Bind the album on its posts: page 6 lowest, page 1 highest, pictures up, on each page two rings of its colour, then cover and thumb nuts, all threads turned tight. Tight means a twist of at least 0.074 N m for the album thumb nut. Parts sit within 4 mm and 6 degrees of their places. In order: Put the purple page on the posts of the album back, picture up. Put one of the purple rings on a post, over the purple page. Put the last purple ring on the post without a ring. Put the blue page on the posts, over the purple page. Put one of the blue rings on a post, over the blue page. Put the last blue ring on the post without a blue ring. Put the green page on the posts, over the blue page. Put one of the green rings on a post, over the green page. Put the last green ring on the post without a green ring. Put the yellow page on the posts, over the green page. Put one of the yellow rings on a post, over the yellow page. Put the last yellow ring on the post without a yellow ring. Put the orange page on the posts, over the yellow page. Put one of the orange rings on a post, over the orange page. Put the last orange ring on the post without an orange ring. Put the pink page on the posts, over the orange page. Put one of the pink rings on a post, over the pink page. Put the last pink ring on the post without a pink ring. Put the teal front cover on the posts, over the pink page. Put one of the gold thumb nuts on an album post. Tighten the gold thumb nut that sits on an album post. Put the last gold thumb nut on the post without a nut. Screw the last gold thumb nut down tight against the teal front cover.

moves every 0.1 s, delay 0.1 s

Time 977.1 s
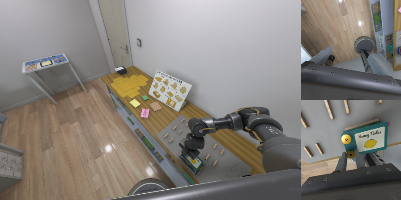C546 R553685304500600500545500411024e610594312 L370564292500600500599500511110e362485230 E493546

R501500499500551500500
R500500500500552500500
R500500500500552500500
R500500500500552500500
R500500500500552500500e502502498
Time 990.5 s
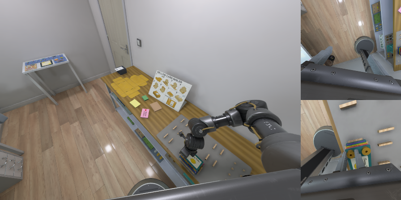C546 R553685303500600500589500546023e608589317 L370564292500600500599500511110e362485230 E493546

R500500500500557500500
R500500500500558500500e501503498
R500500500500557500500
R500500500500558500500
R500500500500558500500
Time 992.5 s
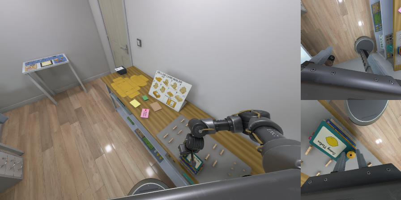C546 R554686304500600500401500489031e611596310 L370565292500600500599500511110e362486230 E493546

R500500500500456500500
R500500500500445500500
R500500499499443500500
R500500500500443500500
R500499500500443500500e498494505
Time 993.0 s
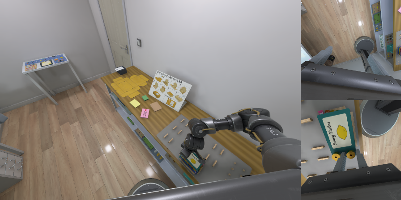C546 R553685303500600500441500419031e610594312 L370564292500600500599500511110e362485230 E493546

R500499500500442500500
R500500500500443500500
R500501500500442500500
R500500500500443500500e498495505
R500499500500442500500
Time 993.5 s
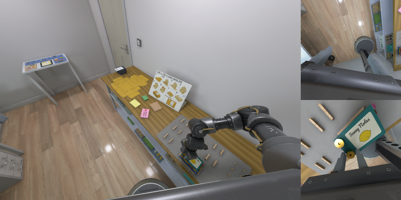C546 R553685304500600500540500408031e609592314 L370564292500600500599500511110e362485230 E493546

R500500500500444500500
R500500500500443500500
R500500500500443500500e498495504
R500500500500443500500
R500500500500442500500
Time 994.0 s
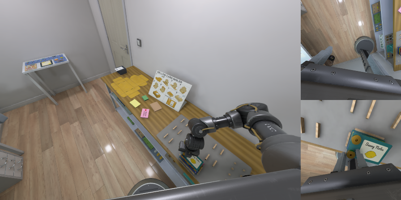C546 R553685304500600500599500487031e608590316 L370564292500600500599500511110e362485230 E493546

R500500500500443500500e499494505
R500500500500443500500
R500500500500443500500
R500499500500444500500
R500499500500443500500
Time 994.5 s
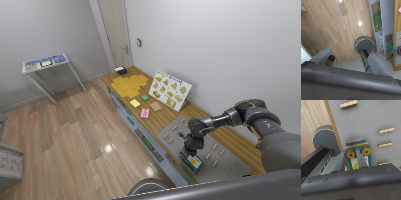C546 R553685304500600500562500579031e607588318 L370564292500600500599500511110e362485230 E493546

R501500500500442500500e497494505
R501500500500443500500
R500500500500443500500
R499500499499443500500
R500500499499442500500e495495504
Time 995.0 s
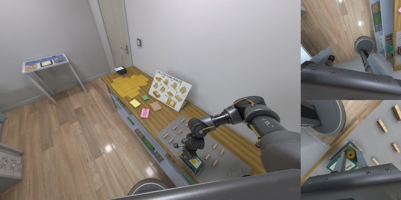C546 R554685303500600500464500593031e605585320 L370564292500600500599500511110e362485230 E493546

R500500500500442500500
R500500500500447500500
R500500500500466500500
R500500500500487500500
hold
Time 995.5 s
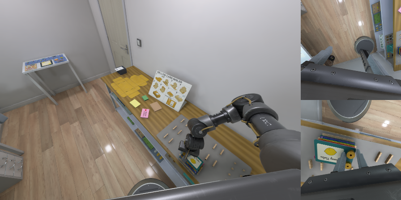C546 R553685304500600500407500537031e604584321 L370564292500600500599500511110e362485230 E493546

R501500500500500500490
hold
hold
hold
hold
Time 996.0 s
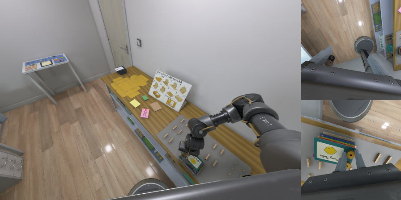C546 R554685304500600500407500536024e604584321 L370564292500600500599500511110e362485230 E493546

R500500500500500500496
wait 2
R500500500500523500500e501500500
R500500500500546500500
R500500500500556500500
R500500500500557500500
R500500499500558500500e504503497
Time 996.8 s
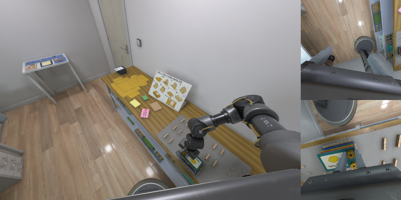C546 R554685304500600500454500589024e605585320 L370564292500600500599500511110e362485230 E493546

R500500499500558500500
R500500499500557500500
R500500500500558500500
R500500500500557500500
R500500500500557500500e502503497
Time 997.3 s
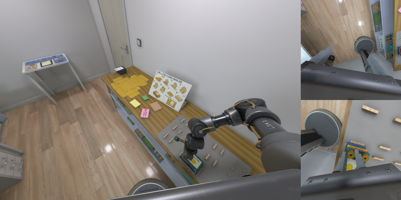C546 R553685303500600500554500584024e607588317 L370564292500600500599500511110e362485230 E493546

R500500500500557500500
R500500500500558500500
R500500500500557500500
R500500500500557500500e501503498
R500500500500558500500
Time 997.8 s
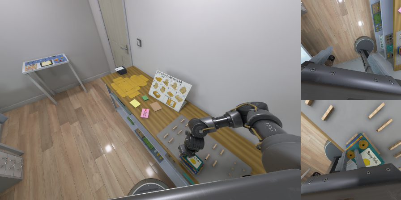C546 R553685303500600500600500497024e609590316 L370564292500600500599500511110e362485230 E493546

R500500500500558499500
R500500500500558499500
R500500500500557500500
R500500500500557500500e502502497
R500500500500557500500
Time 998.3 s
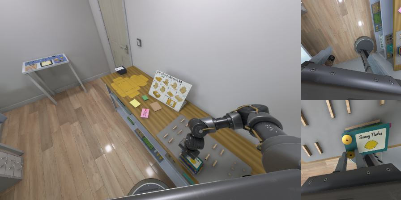C546 R553685304500600500548500412024e609592314 L370564292500600500599500511110e362485230 E493546

R500500500500557500500
R500500499500557500500
R500500499500558500500e501503498
R500500499500558500500
R500500500500557500500
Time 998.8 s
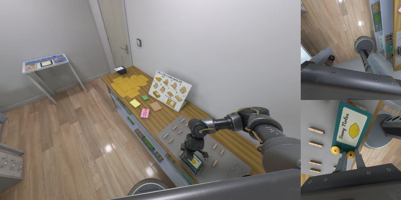C546 R553686303500600500448500414024e610594312 L370564292500600500599500511110e362485230 E493546

R500500500500557500500
R501500500500557500500
R500500500500553500510e502502498
R500500500500535500507
hold
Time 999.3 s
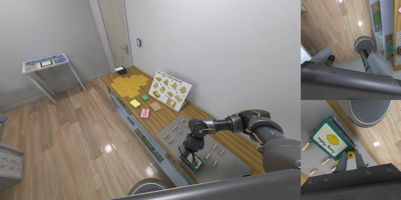C546 R554686304500600500401500488028e611596311 L370564292500600500599500511110e362485230 E493546

hold
R500499500500496500500
R500499500500477500500
R500500500500456500500
R500500500500445500500
